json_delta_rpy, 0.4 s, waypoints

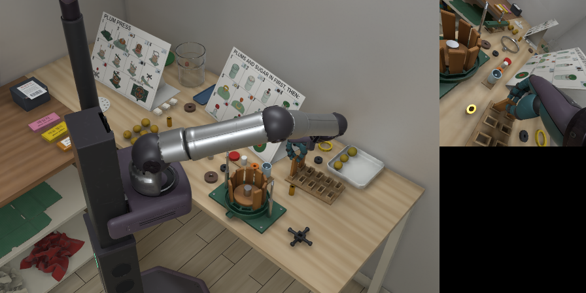R 605 59 111, 0 0 -100, -44 90 0, 8, tips 16 36 125, 22 60 126, 5 58 124, -10 40 66, -22 39 59. Base. Camera -216 -1004 1391, 32 66 -68, 90 -43 1

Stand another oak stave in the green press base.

{"arm": {"position": {"x": 0.2, "y": 0.1, "z": 0.0}, "rotation": {"roll": -0.3, "pitch": 0.0, "yaw": -0.4}, "grip": 0.00, "thumb": {"thumb_x": -1.0, "thumb_y": 3.8, "thumb_z": -1.0}, "index": {"index_x": 0.0, "index_y": -5.0, "index_z": -1.0}, "middle": {"middle_x": -0.8, "middle_y": -6.1, "middle_z": -2.1}, "ring": {"ring_x": 0.0, "ring_y": 0.0, "ring_z": -0.2}, "little": {"little_x": 0.2, "little_y": 0.0, "little_z": 0.1}}, "base": {"forward": -0.1, "left": 0.4, "turn_left": 0.0}}
